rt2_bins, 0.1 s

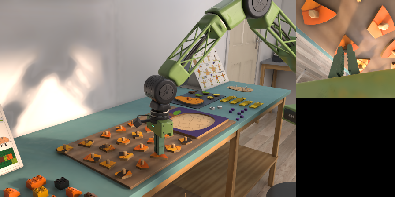R 975 148 20, 0 1 -100, 16 -99 0, 11. Base. Camera 1290 1028 497, -29 -92 -28, -95 30 0

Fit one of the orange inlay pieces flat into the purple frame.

0 128 128 128 128 128 128 235 128 128 128
